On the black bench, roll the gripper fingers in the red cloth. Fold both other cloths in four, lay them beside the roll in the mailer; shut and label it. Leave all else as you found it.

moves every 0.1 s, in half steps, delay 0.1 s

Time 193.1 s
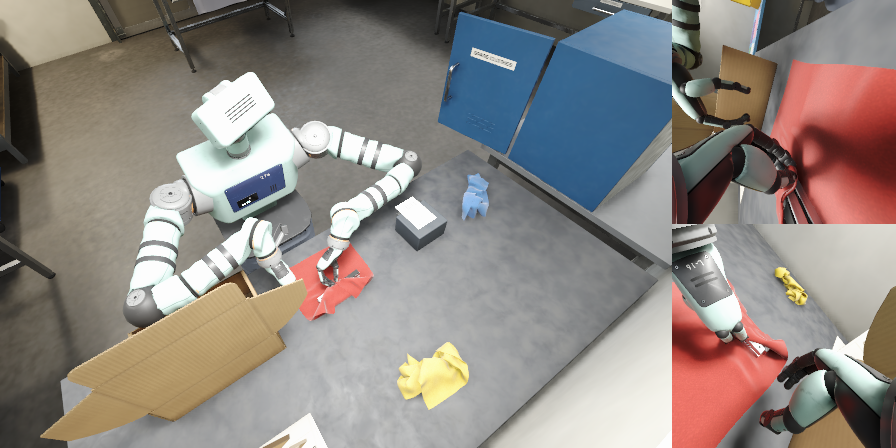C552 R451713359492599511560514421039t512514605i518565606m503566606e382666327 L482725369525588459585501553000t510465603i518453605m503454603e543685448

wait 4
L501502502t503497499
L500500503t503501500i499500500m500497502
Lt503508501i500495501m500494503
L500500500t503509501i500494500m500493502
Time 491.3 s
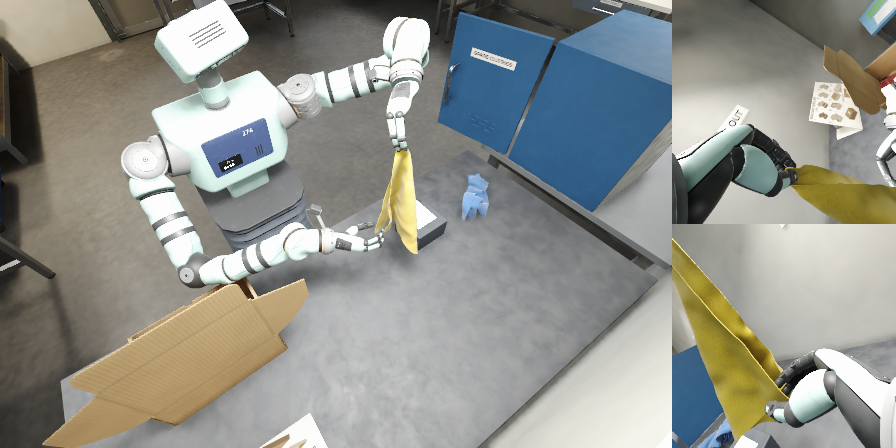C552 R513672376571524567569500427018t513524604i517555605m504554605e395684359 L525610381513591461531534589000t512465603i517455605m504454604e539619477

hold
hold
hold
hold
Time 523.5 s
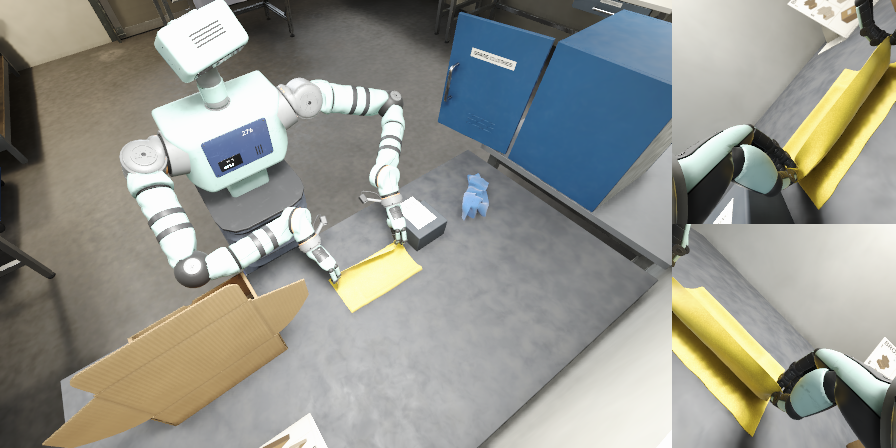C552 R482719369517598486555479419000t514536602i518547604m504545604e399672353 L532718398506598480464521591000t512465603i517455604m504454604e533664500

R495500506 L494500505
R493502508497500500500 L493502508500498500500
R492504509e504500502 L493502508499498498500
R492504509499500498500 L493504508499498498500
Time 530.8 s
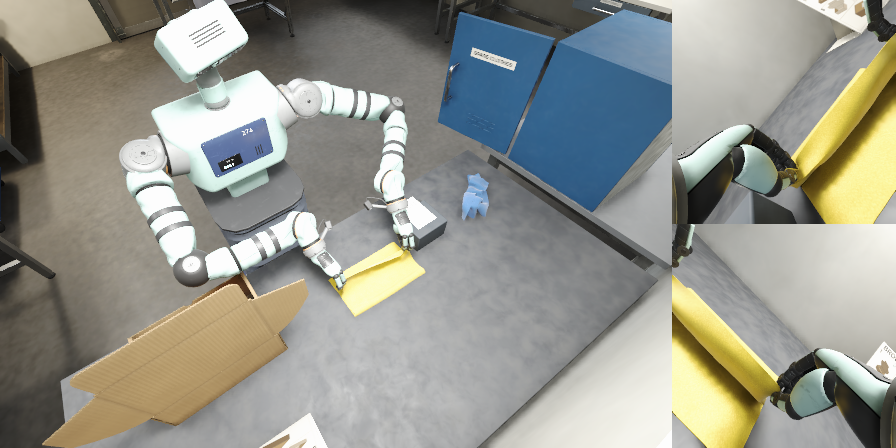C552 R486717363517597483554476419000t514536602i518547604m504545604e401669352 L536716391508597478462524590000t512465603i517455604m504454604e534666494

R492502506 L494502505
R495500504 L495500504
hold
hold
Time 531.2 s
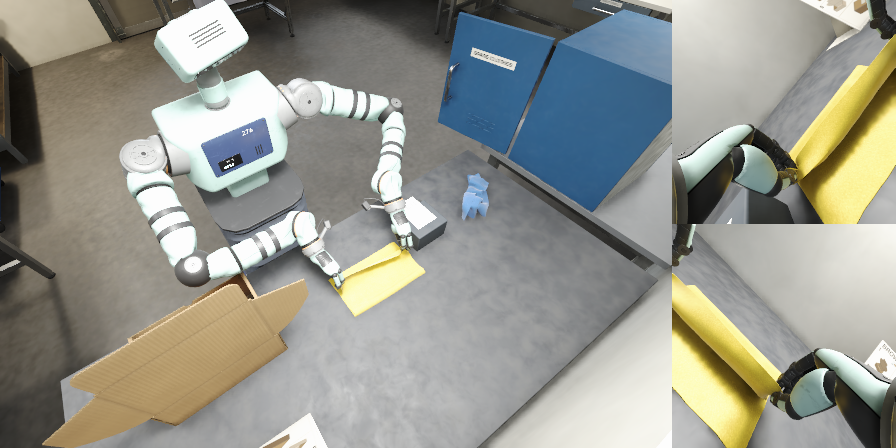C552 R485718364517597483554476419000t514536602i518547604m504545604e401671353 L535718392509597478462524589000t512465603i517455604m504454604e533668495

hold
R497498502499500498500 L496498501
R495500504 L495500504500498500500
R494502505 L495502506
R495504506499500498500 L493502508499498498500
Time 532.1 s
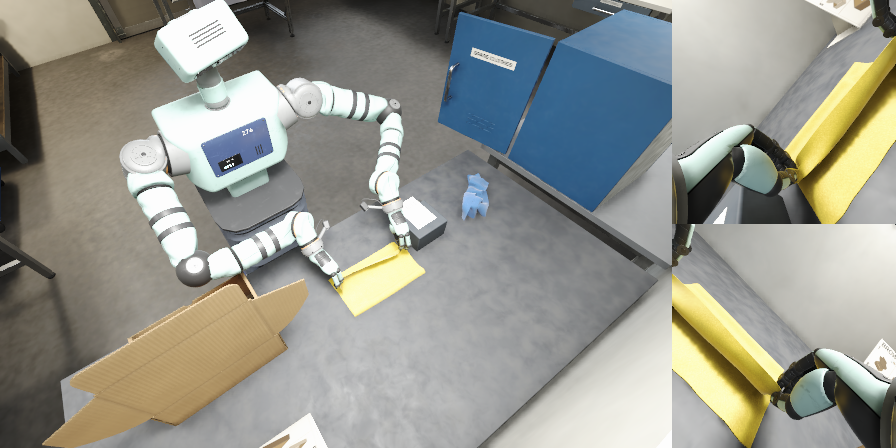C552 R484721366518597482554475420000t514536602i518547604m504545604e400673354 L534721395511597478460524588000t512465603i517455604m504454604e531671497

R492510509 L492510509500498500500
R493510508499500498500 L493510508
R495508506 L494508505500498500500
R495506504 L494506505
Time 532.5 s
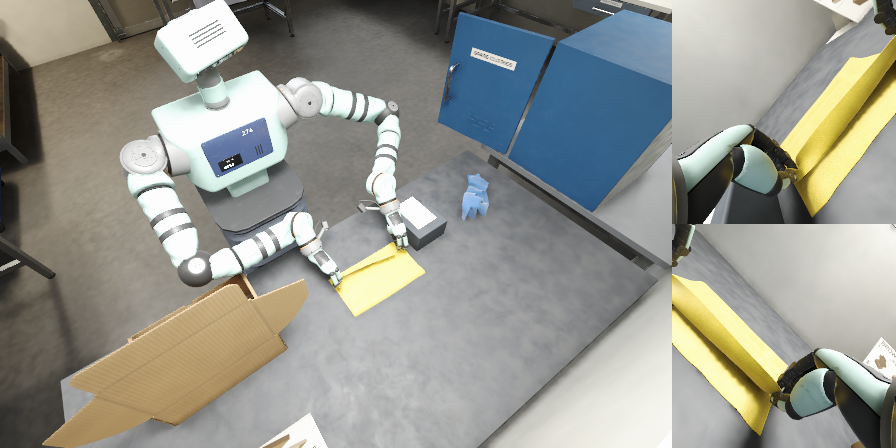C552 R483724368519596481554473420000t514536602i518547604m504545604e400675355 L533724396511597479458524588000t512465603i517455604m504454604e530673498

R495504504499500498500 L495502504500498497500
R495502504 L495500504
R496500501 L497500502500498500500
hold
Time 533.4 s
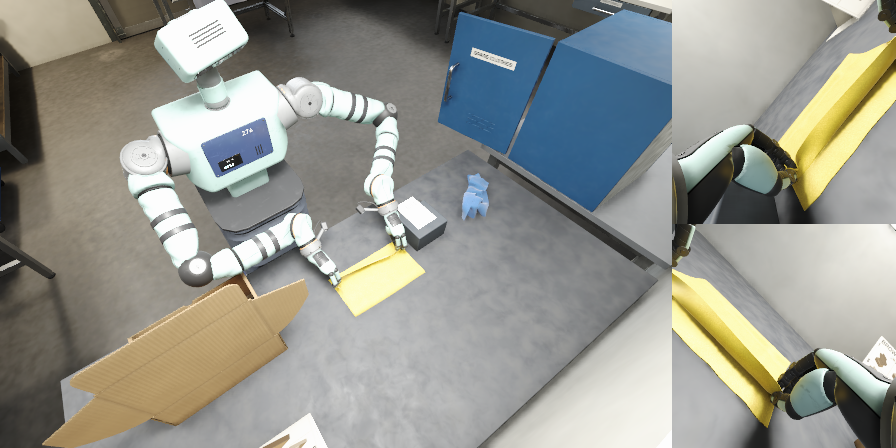C552 R483726368519596480553473420000t513537602i517546604m503545604e399676356 L532725397512597479457524587000t512465603i518455604m504454604e529674499

R496498508502502503500t500497501i500501501m500504501 L492498503503498500500t501501500i500499500m500497501
R497498510504502505500t500491502i501505501m500507501 L491498504503498500500t500508502i500493501m500494502
R497498510504502505500t499490502i500506501m500507501 L492498506504498502500i500494501
R496498508502502503500t499489502i500507501m500507501e508496501 L490498507504498502500t501511502i500491501m500494501
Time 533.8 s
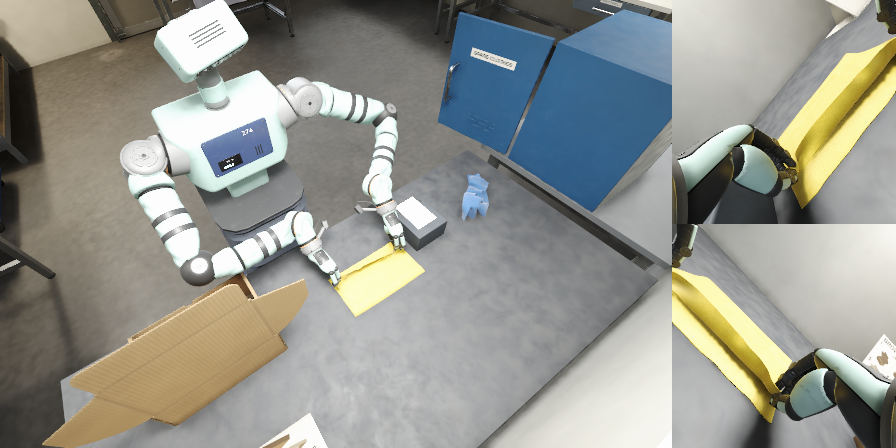C552 R482726370516597482553476419007t513531604i518550605m503550604e400677357 L531725398511598482455521587007t512470604i518451605m504450605e529674499

R496498508504502505500t500495501i500503501m500503501 L490498507504498502500t500504500i500497500m500498500
R494498509505502506500t500496500i500503500m500503500 L490498510507498502500t500504500i500496500m500496500
R493498510508502507500m500502500 L490496510508498501500t500501500i500499500m500499500
R491498512509502508500t500497500i500502500m500502500 L489496511508498501500t500503500i500498500m500497500
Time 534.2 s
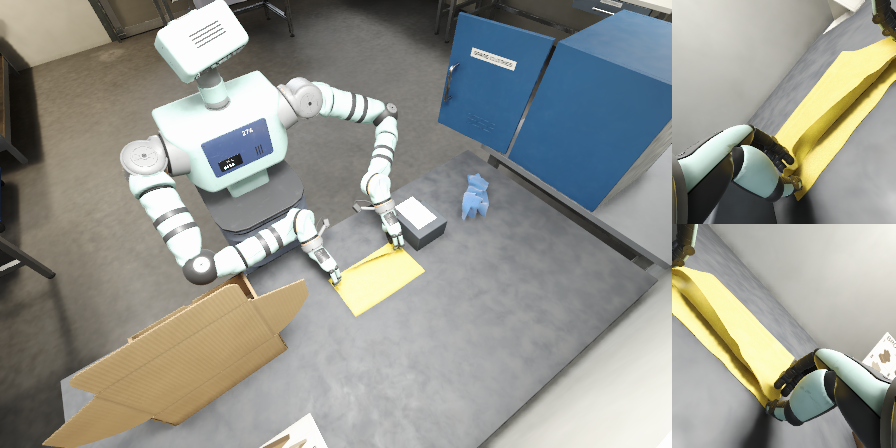C552 R481726372511598486553482417017t513524604i518554605m503554605e401677357 L530726400510599486454517587017t513475604i518446606m503446605e530674499

R491496512506502508500i500502500m500502500 L489498511508496504500i500498500
R493496513505502506500t500498500i500502500m500502500 L489498511508496504500t500503500m500497500
R493498513506502505500t500498500i500502500m500502500 L490498513507498502500i499498500
R490498513 L490498513i499498500
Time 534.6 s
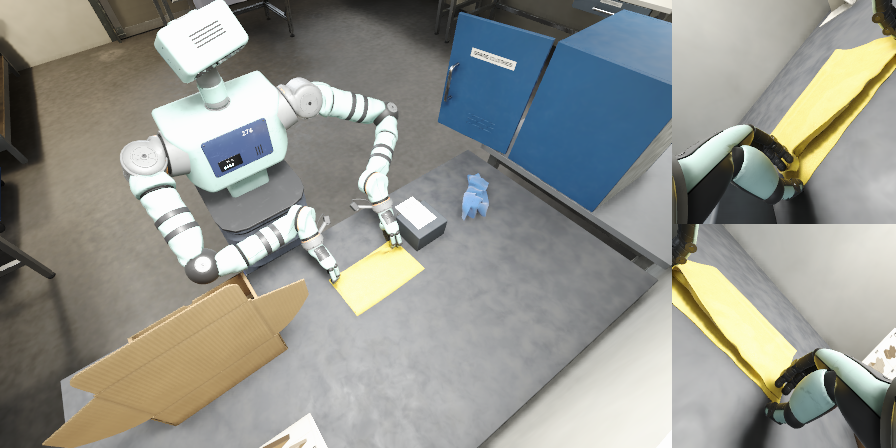C552 R480726375506599490553488416021t512522604i518556605m503556605e402678358 L528726403508599491452511587021t512478604i518444606m503444605e530673498

R488496514i500502500m500501500 L487496515t500502500i499498500m500499500
R488496517i500501500m500501500 L488496517t500501500i500499500m500499500
R488498517t500499500i500501500m500501500 L488496517t500502500i500499500m500499500
R488498514m500501500 L488496517t500501500m500499500
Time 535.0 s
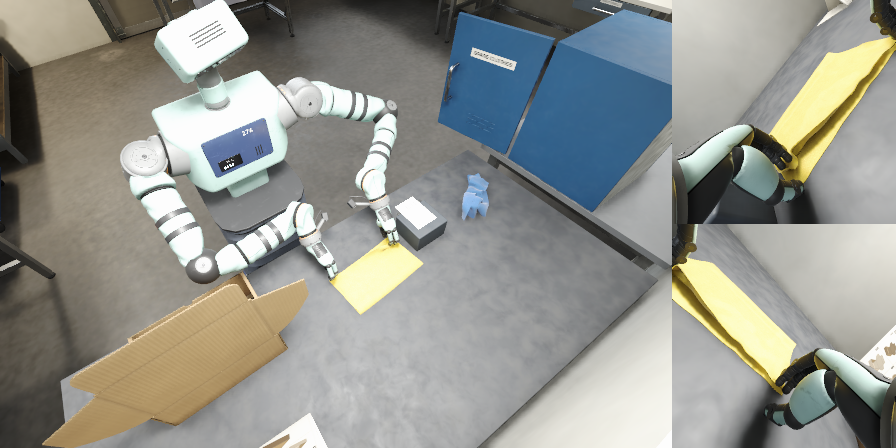C552 R478726378506599491552489415024t512521604i518558605m503558605e402680359 L526726406508599492452511587024t512479604i517441606m503442605e529672501

R490494513t500498500i500502500m500502500 L489496516t500502500i501499500m500498500
R491484514e504498502 L488486514
R491476514t500498500i500502500m500502500 L488476514t500502500i500499500m500498500
R491470514 L488470514
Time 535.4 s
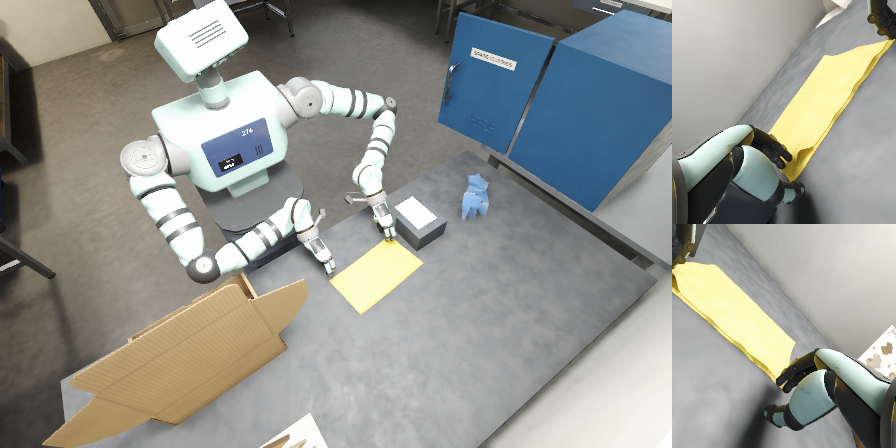C552 R476724381506599491552489416027t512520604i518560605m503560605e401681360 L523723410508599492451511587028t512481604i518440606m503440605e529670504

R493470513t500498500 L487468513i500499500
R493476510 L490474510
R495484506 L494484505e506486501
L497492502e506488498
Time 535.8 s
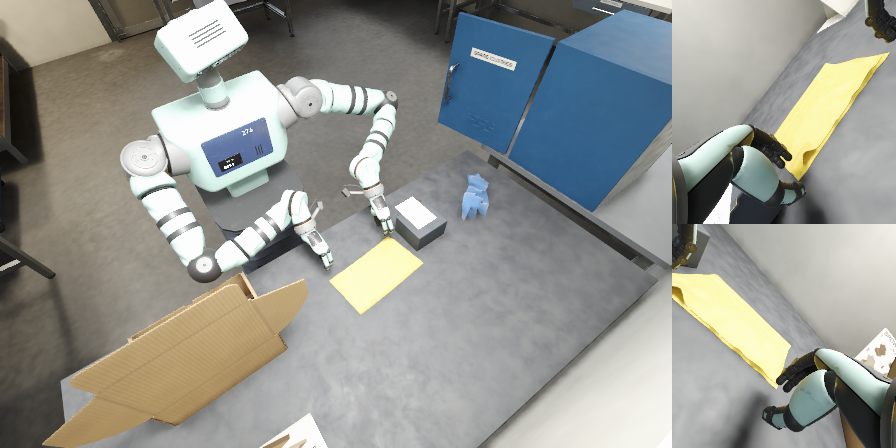C552 R475719383506599491552489416029t512518604i518560605m503560605e401681361 L522719412508599492451511587029t512482604i518440606m503440605e530667505

hold
hold
hold
R500492500500494500500i500501500m500501500 L496492501
R502486499501488502500t501498500i500502500m500502500 L497486502500502500500
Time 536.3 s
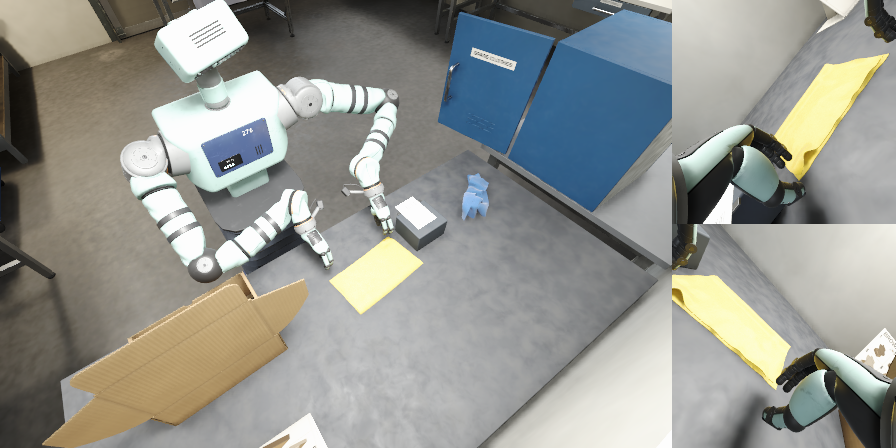C552 R475719384505599491553490416030t512518604i518560605m503560605e402681360 L522718412508599492451510587029t512482604i518440606m503440605e531665505

R505478496501480502500 L500480503
R511472494501472502500t500497500i500503500m500502500 L500474503500504500500
R514470495502468503500t500498500m500502500 L501472504498506501500
R514468495502468503500t500498500i500502500m500503500e497454470 L501470504498506501500
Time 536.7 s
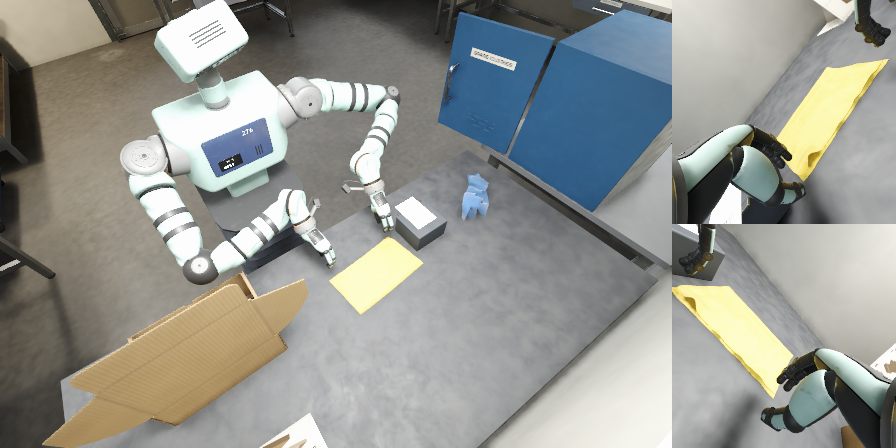C552 R478714383505600493567491426034t513516604i518563605m503563605e401674355 L522714412507599492454511588029t512482604i518440606m503440605e532660506

R514468495504468502500t500498500i500502500 L501470504500506503500
R516470495504466502500t500497500i500502500m500502500 L502468503
R519478495501466502500i500502500m500502500 L504470505498504501500
R521486494501466502500t500498500i500502500m500502500 L506472505498506501500
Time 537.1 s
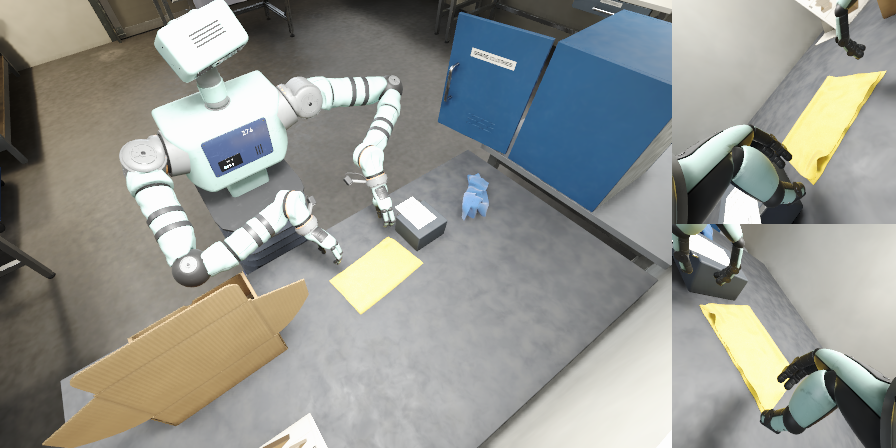C552 R481709382504600496582494443038t513514604i518565605m503565605e400667351 L523709413506599491457510589029t512482604i518440606m503440605e533654507

R522492496503466500500t500498500i500502500m500502500 L508472504498506501500
R525496496502466499500t500498500i500502500m500502500 L510472503500506500500
R528498497500466500500t500497500i500503500m500502500 L511474504500508500500
R528500497500466500500m500502500 L512476503500512500500t501501500i500499500m500499500
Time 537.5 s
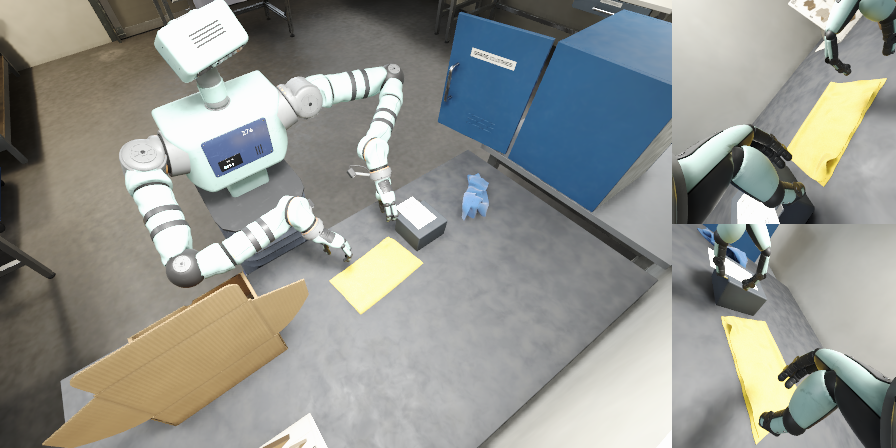C552 R488707381504600498595495469043t512511604i518567605m503568605e400663349 L525702414504599490461511592029t512482604i518440606m503440605e534643510

R528502497500466500500t500497500i500503500m500502500 L514478502501512502500
R528502497500466500500m500502500 L515478503500512500500
R528502497500466500500t500497500i500502500m500503500 L515480503500512500500t500501500
R528502497500466500500i500502500 L518480501500512500500m500499500
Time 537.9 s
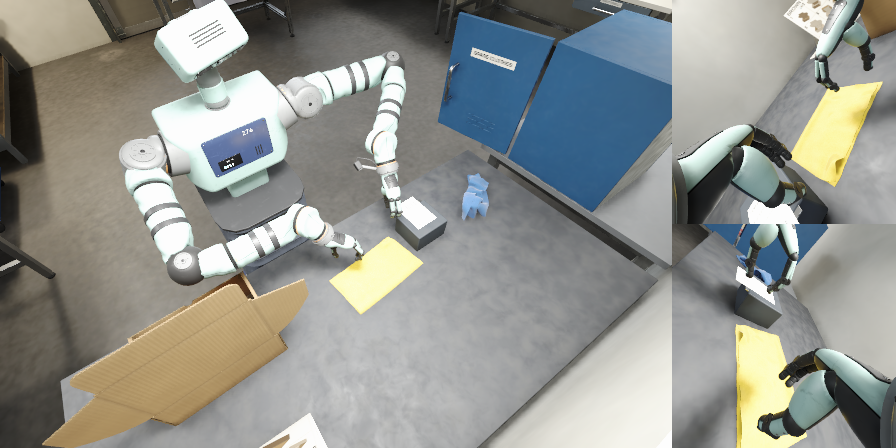C552 R495708380504600499600496495049t512508604i518570605m503570605e403660349 L529698414503599490470510595031t513482604i518439606m503439606e533634510

R528502497500466500500t500497500i500502500m500503500 L520480503500512500500
R528502497500466500500i500502500 L520480503500512500500t500501500i500499500
R525504496500466500500t500498500i500503500m500502500 L520480503500512500500
R525506496500466500500t500498500m500502500 L521480501500510500500
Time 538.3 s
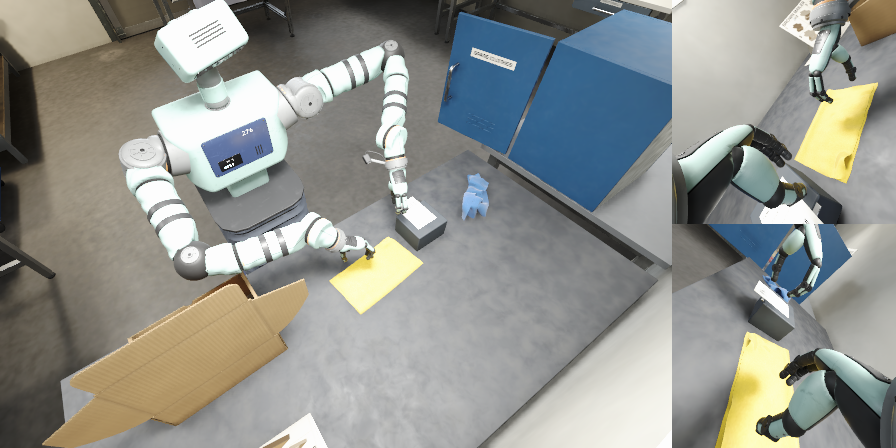C552 R501710379503600500598497521054t512506604i518572605m503573605e408659352 L534695415502600490479510597032t513483604i518438606m503438606e532627510

R526512498500470500500 L521480501500510500500
R526518498500472500500t501498500i500501500m500502500 L520480503500512500500t500501500m500499500
R525526496500472500500 L521482504502512499500
R523532497499472498500i500501500 L521480504502512499500i500499500
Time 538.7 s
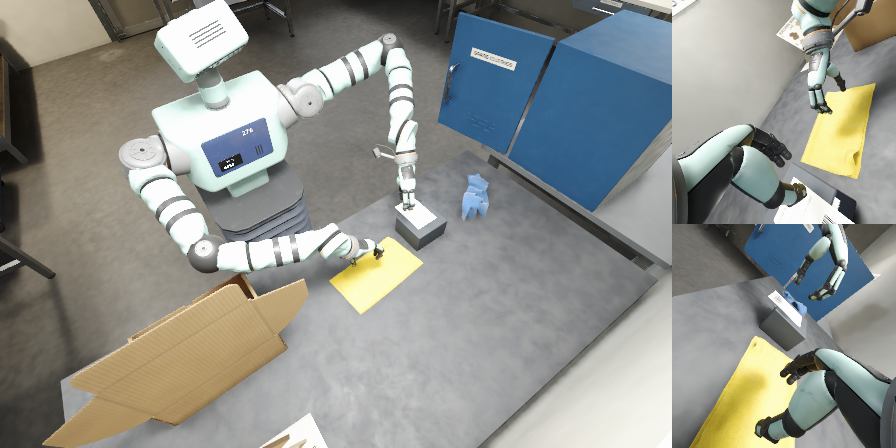C552 R508714378502600501590497543058t513504604i518575605m503575605e416662359 L539691415501600491488509599033t513484604i518438606m503437606e531623510

R522534499497474500500t500499500 L520480503500512500500
R518530501498478501500 L517482502500510500500
R513522500499484498500e541492547 L511486501500508500500
R506512501499490498500e529488531 L506490501500506500500
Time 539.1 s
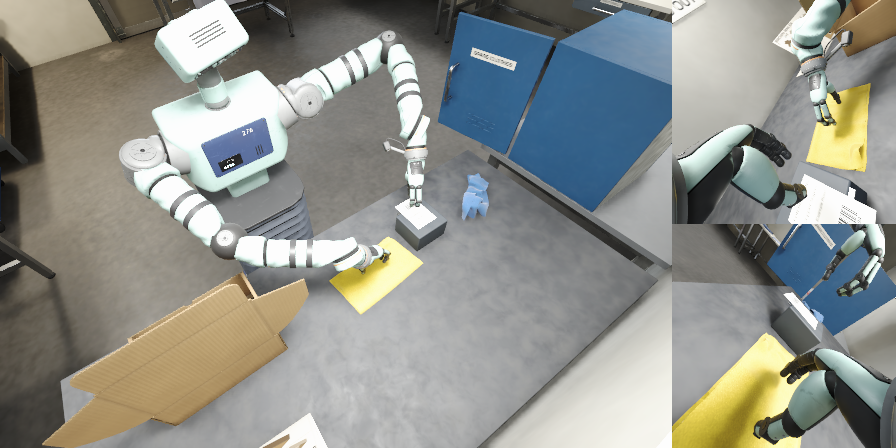C552 R513721378502600502581497559059t513503604i518575605m503575605e425663370 L544688415500600491496509600034t513484604i518437606m503437606e531622510

R500502500497494500500
hold
hold
hold
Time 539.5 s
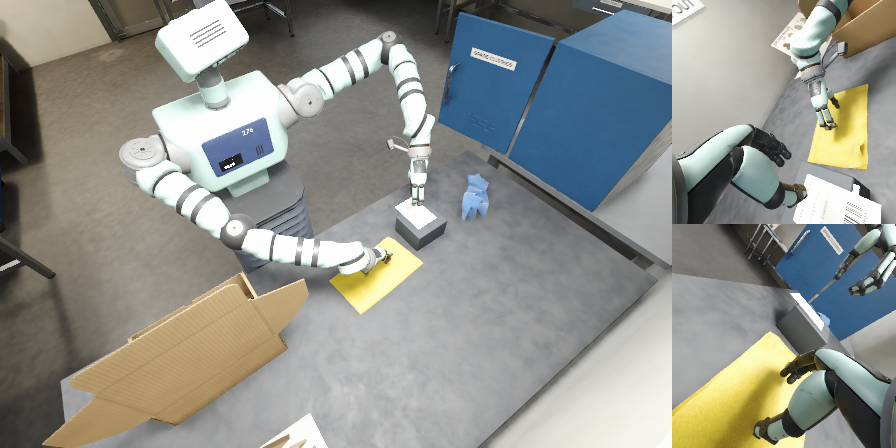C552 R514723378502600501578498562060t513503604i518575605m503575605e426662372 L544687415500600491498509600035t513484604i518437606m503437606e531622510

hold
R497500502
R497504502
R496508501
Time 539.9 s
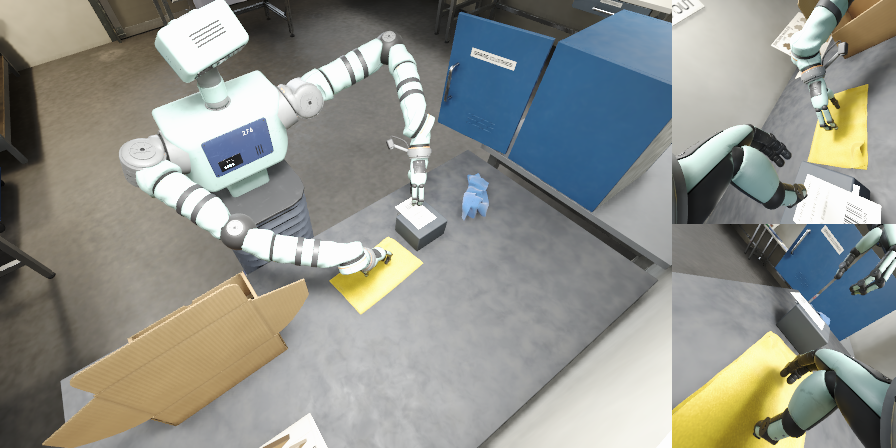C552 R514723378502600501578498562060t513503604i518575605m503575605e427663373 L544687415500600491498509600035t513484604i518437606m503437606e531622510

R496510501
R497510502498500501500e513494517
R497506502e515490516
R497504500e511496514
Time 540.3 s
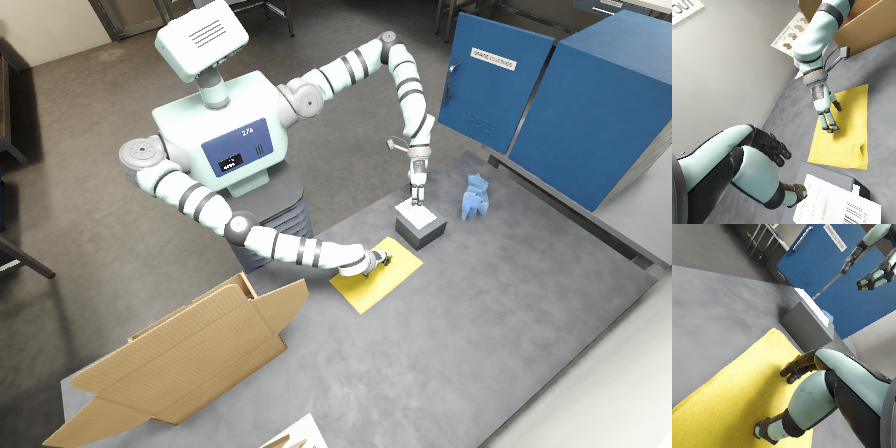C552 R514726378501600501578499562060t513503604i518575605m503575605e428662376 L544687415500600491498509600035t513484604i518437606m503437606e531622510

R496502501e507498512
R497500502e506498511
R496498501e506498508
Re504500505
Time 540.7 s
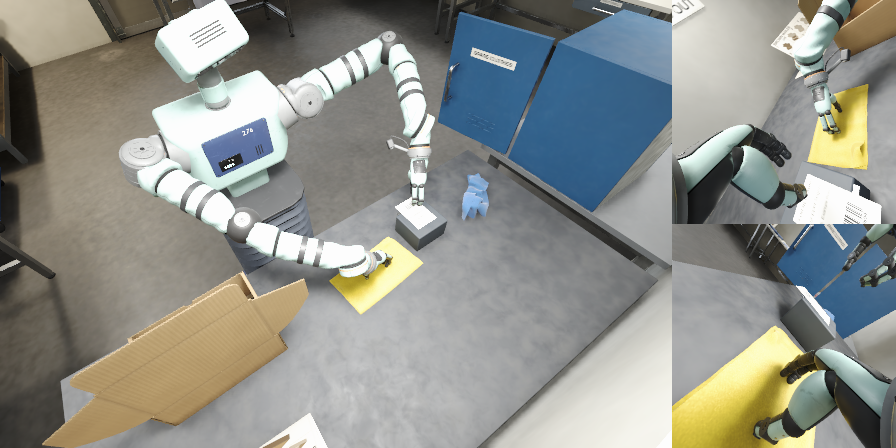C552 R514727378501600500578499562060t513503604i518575605m503575605e430662377 L544687415500600491498509600035t513484604i518437606m503437606e531622510

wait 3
Rm501500500
R492498503
hold
Rt500501500
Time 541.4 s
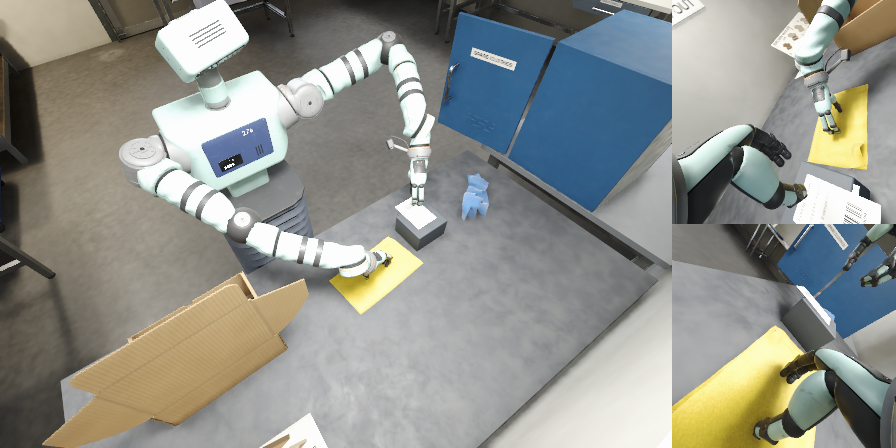C552 R514727378501600500578499562060t512503604i518575605m504575605e429662376 L544687415500600491498509600035t513484604i518437606m503437606e531622510

hold
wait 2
R496500501
Rm499500500
hold
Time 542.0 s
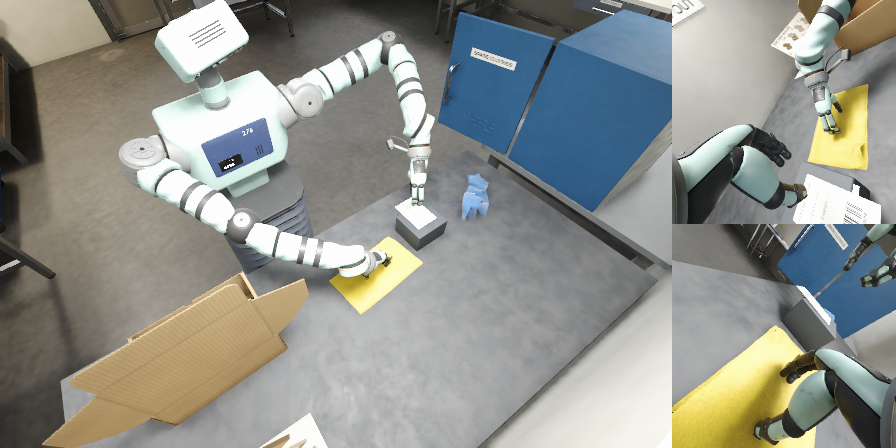C552 R514727378501600500578499562060t512503604i518575605m504575605e429662377 L544687415500600491498509600035t513484604i518437606m503437606e531622510

hold
Rt500503500i500498500m500499500
Rt501507500i500496500m500498500
Rt501511500i500493500m500496500
Rt501511500i500493500m500496500
Rt500511500i500493500m500495500
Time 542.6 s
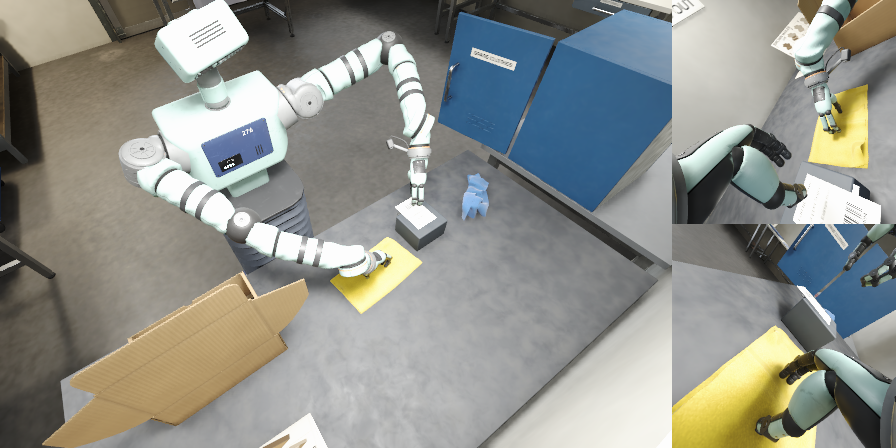C552 R514727378501600500578499562049t513509604i518570605m503572605e429662377 L544687415500600491498509600035t513484604i518437606m503437606e531622510

Ri500495500m500495500
Rt500508499i500494500m500495500
Rm500496500
Rt501506500i500495500m500496500
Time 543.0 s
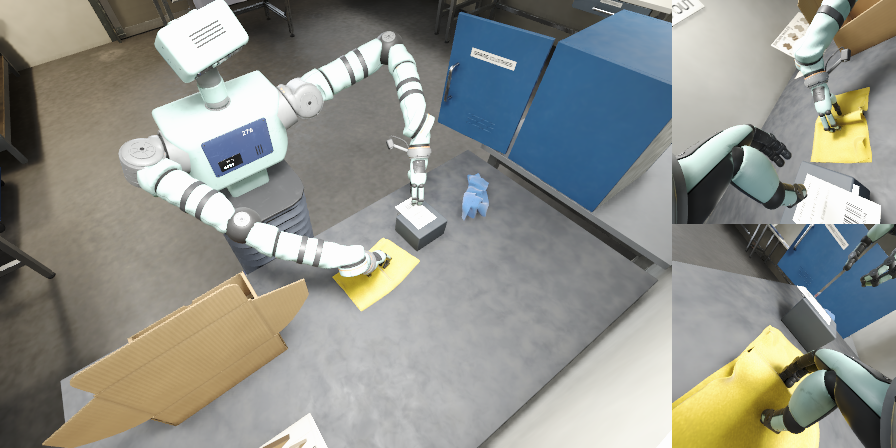C552 R514727378501600500578499562036t513517604i518564605m503567605e429662377 L544687415500600491498509600035t513484604i518437606m503437606e531622510

Rt500503500m500496500
Rt500503500i500496500m500496500
Rm500497500
Rt500505499i500496499m500496500
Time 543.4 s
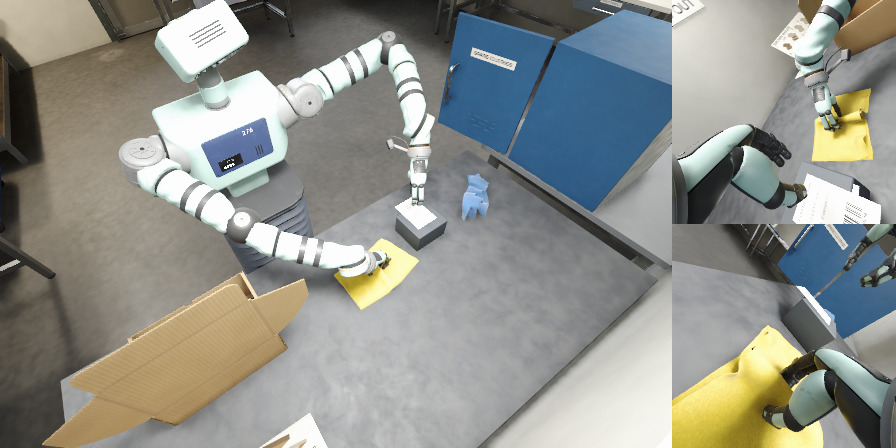C552 R514727378501600500578499562029t513520604i518561605m503563605e429662377 L544687415500600491498509600035t513484604i518437606m503437606e531622510

hold
Rt500506499i500495499m500496499
Rt500505499
Rt500505500i500496500m500497500
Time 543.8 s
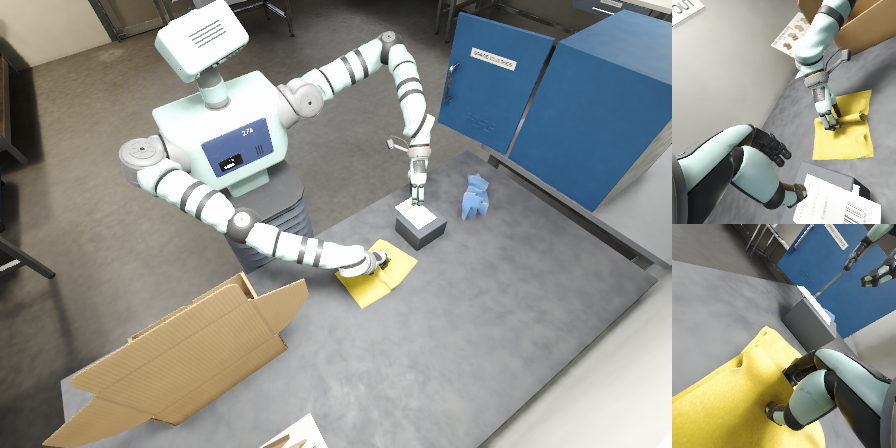C552 R514728378501600500578499562020t513525603i518556604m503559604e429662377 L544687415500600491498509600035t513484604i518437606m503437606e531622510

hold
Rt500503500i500497500m500498500
Rt501504499i500497499m500497500
Ri500497499m500497500
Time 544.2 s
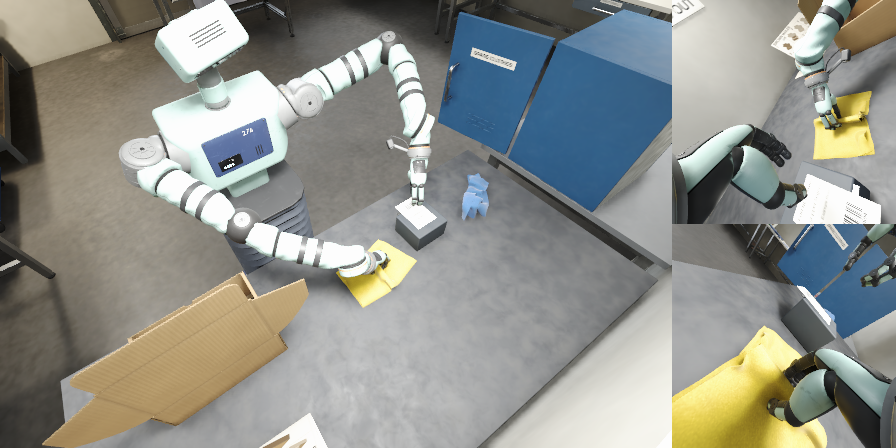C552 R514728378501600500578499562014t513529603i518553604m503556604e429662377 L544687415500600491498509600035t513484604i518437606m503437606e531622510

Rt500503499m500497500
Ri500498500
Rt500502500
Rm500499500
Rt500502500i500498500
Rt500502500m500498500
Ri500497500
Rt500502500
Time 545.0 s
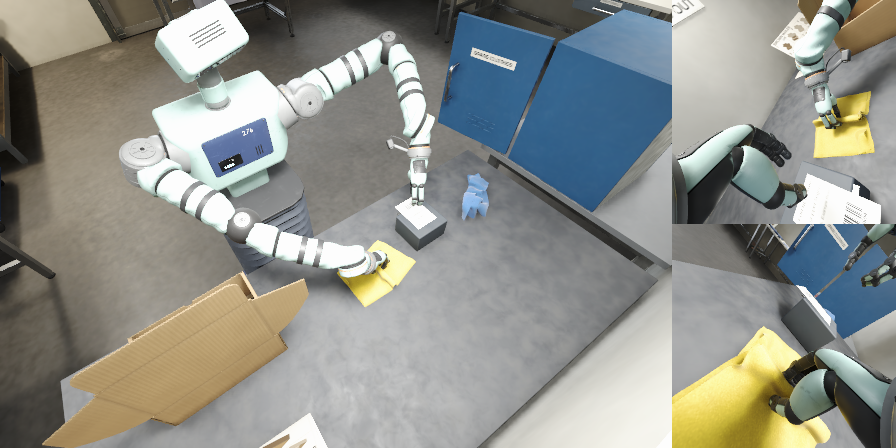C552 R514728378501600500578499562007t513532602i518550604m503553604e429662377 L544687415500600491498509600035t513484604i518437606m503437606e531622510

Rt500503499m500498500
Ri500497499
Rm500498500
hold
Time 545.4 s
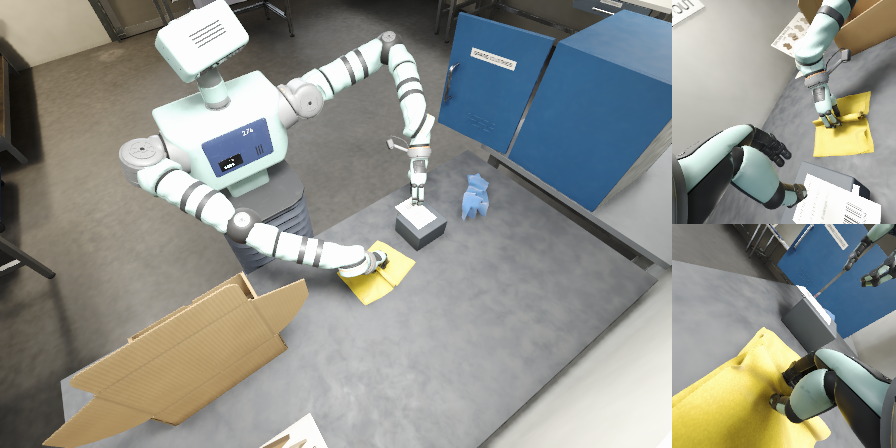C552 R514728378501600500578499562003t513534602i518548604m503550604e429662377 L544687415500600491498509600035t513484604i518437606m503437606e531622510

Rt500502500
hold
hold
Rt500503499m500499500
Ri499497500
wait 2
Rm500498500
R494494499i500497499
R494490499t500504499
R496484501
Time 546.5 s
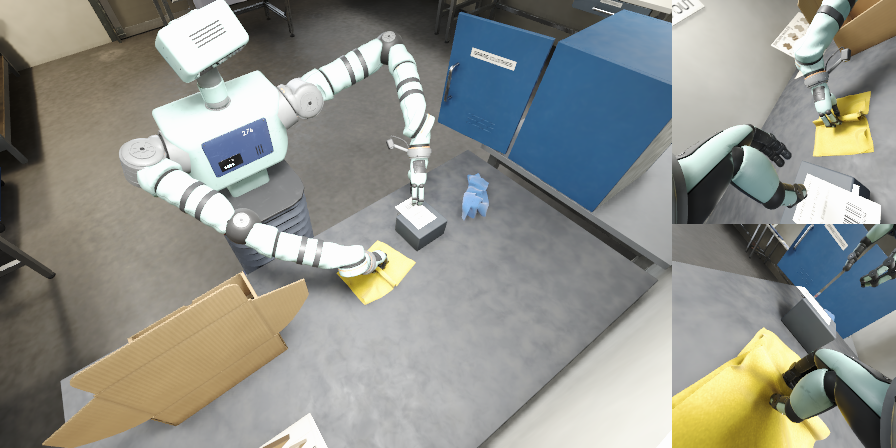C552 R514727378501600500578499562002t513534603i517548604m503549604e429662376 L544687415500600491498509600035t513484604i518437606m503437606e531622510

R495476504i500497499
R494472502e498482484
R494472502e499478486
R496472501i500496499m500498499
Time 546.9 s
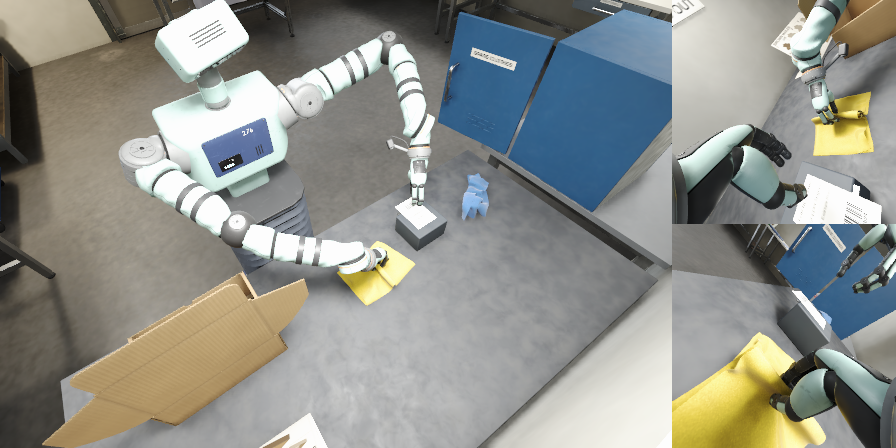C552 R514722378501600500578499562002t513534603i517548604m503549605e427658371 L544687415500600491498509600035t513484604i518437606m503437606e531622510

R497474502
R496472501
R494468502t500505499
R494464502
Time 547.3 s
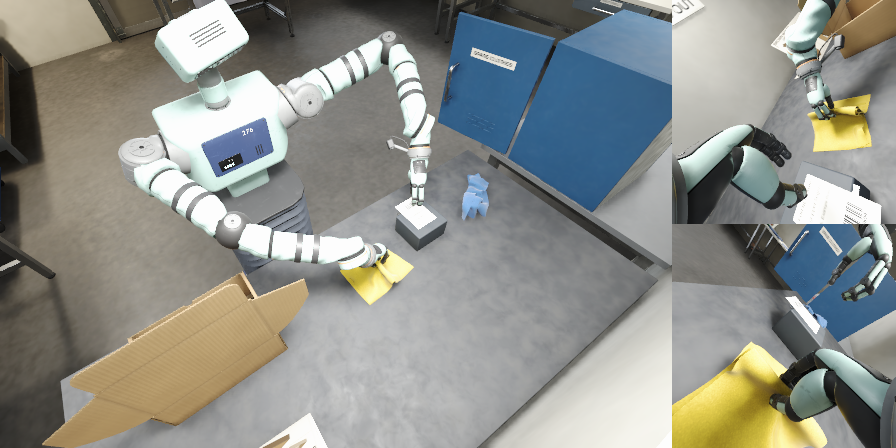C552 R514717378501600500578499562002t513534603i518547605m503548604e426655368 L544687415500600491498509600035t513484604i518437606m503437606e531622510

R494460502
R494458502
R496458501
R494460499i500495498
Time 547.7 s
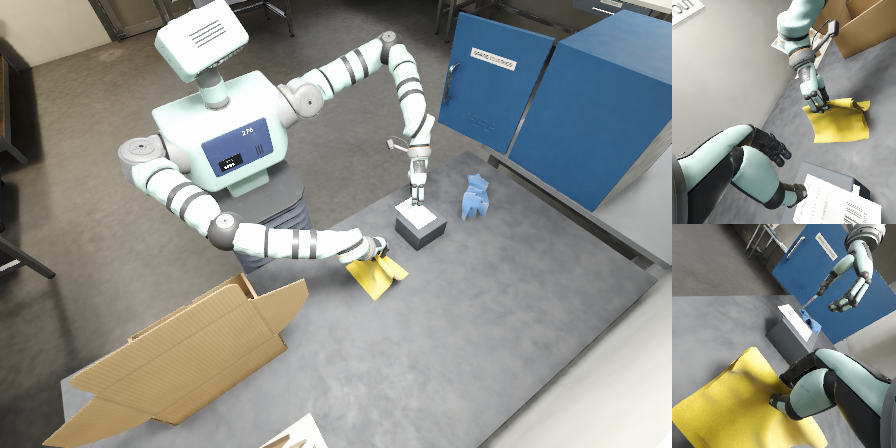C552 R514708378501600500578499562001t513534603i518548605m503548604e425650364 L544687415500600491498509600035t513484604i518437606m503437606e531622510

R493460500t500505498
R490460500500502500500
R487462503500504500500m500498500e492470483
R483462501500512500500e485462477
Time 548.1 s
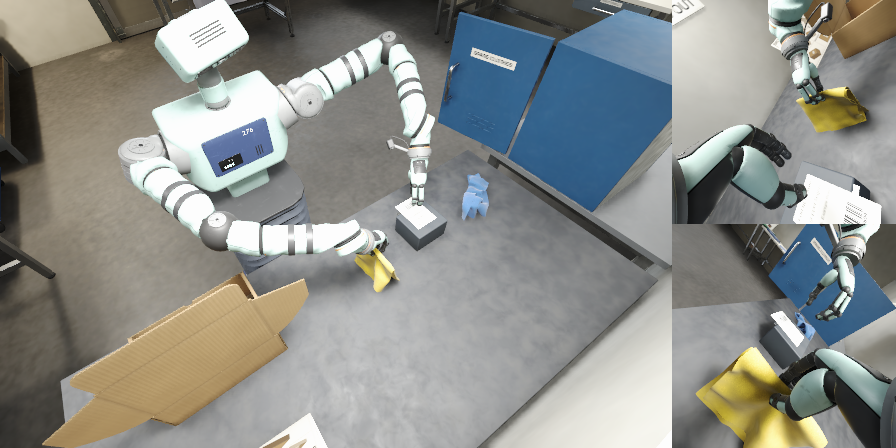C552 R512700378501600500579499561001t513534603i518547605m503549604e423644360 L544687415500600491498509600035t513484604i518437606m503437606e531622510

R477462500501520502500e479458473
R473462498501522502500
R470464498500522500500
R472466499500522500500
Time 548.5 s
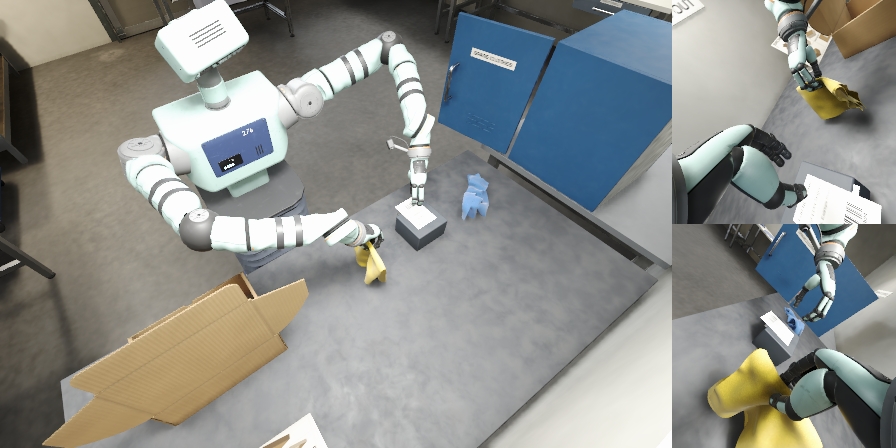C552 R507693377501600499588499547001t513534603i518547605m503548605e417633354 L544687415500600491498509600035t513484604i518437606m503437606e531622510

R473468501501520502500
R480474500501514502500
R487482500500508500500
R493490500500504500500
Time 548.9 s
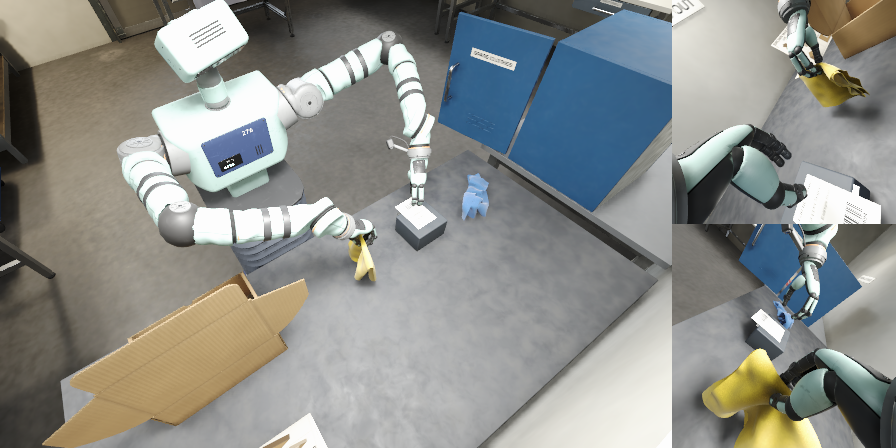C552 R503688377501600500593500537001t513534603i518547605m503548605e413625352 L544687415500600491498509600035t513484604i518437606m503437606e531622510

hold
hold
hold
hold
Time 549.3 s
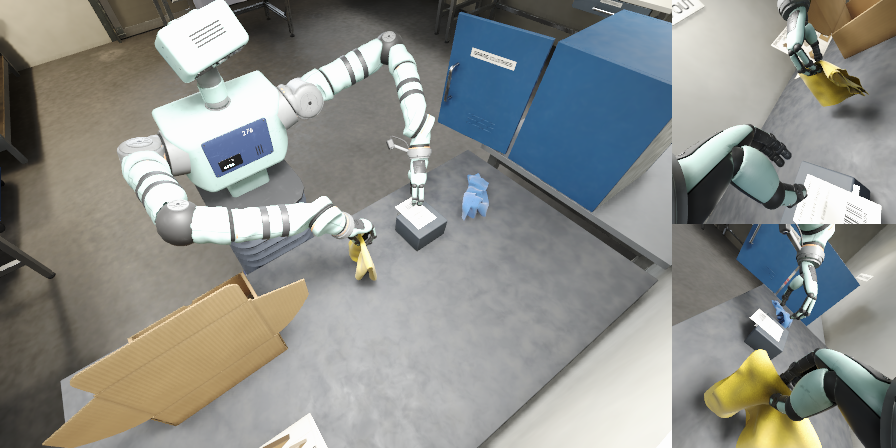C552 R503688377500600500593500536001t513534603i518547605m503548605e413625352 L544687415500600491498509600035t513484604i518437606m503437606e531622510

hold
hold
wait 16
R493490500500504500500
R484482499500506500500
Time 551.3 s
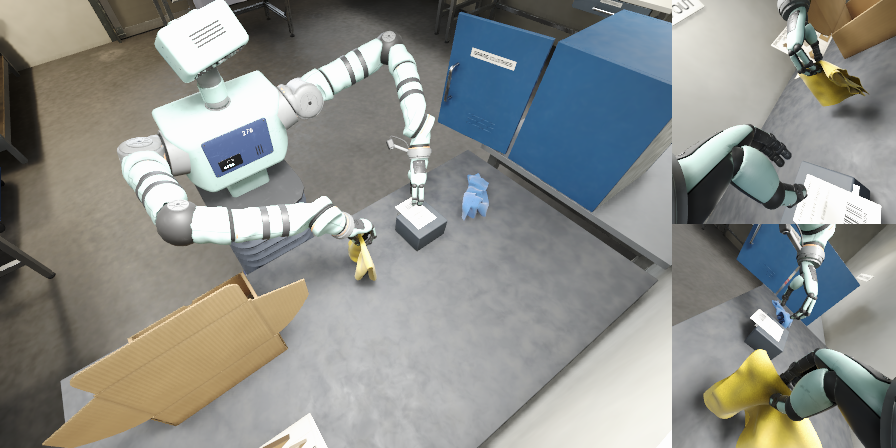C552 R503687377500600500594500535001t513534603i518547605m503548605e413624352 L544687415500600491498509600035t513484604i518437606m503437606e531622510

R472470499500510503500
R462458499500514503500
R457452500500518503500e473436501
R456450498500518503500e472430506
